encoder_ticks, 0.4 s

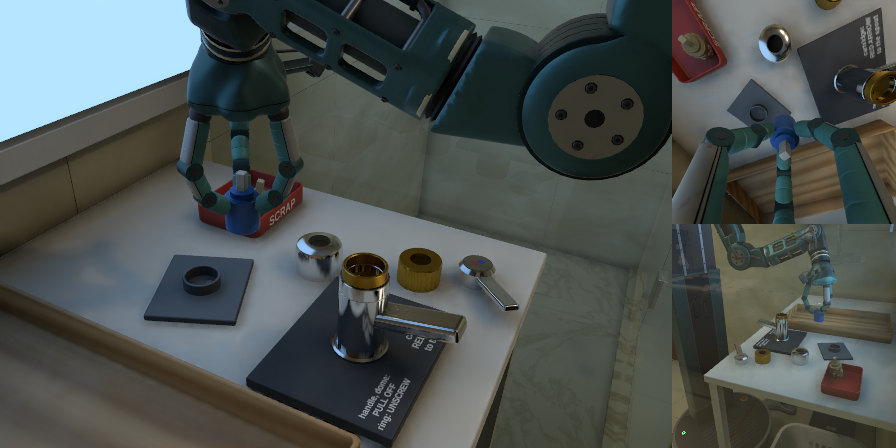R joints -32 16 96 -35 -90 -125, 467 171 146, 1 0 -100, -87 50 -1, 27, tips 0 -21 151, 19 11 151, -20 12 151. Torso joints 813. Base. Camera -2 442 434, 66 -55 -51, -63 -78 4
1681,2230,3145,1654,1022,626,27,0,-21,151,19,11,151,-20,12,151,813,0,0,2048

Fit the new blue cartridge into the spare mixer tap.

1632,2092,3388,1593,851,659,36,0,18,122,-28,-16,104,26,-14,106,813,0,0,2048
